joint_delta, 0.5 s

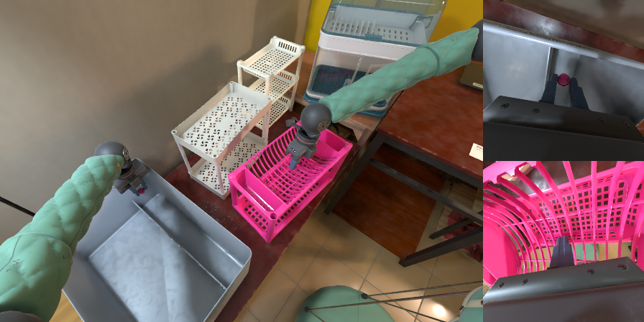R joints 81 33 -106 110 81 -59 65, 656 7 230, -4 25 -97, 20 -94 -26, 0. L joints 81 51 -106 70 -88 65 -139, 885 522 184, 0 0 -100, 36 -93 0, 24. Torso joints 824. Base. Camera 350 377 904, 51 -27 -82, -51 -86 -3

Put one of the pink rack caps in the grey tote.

R494496494494496500500500 L418451508411501435468477 T499 B500500500
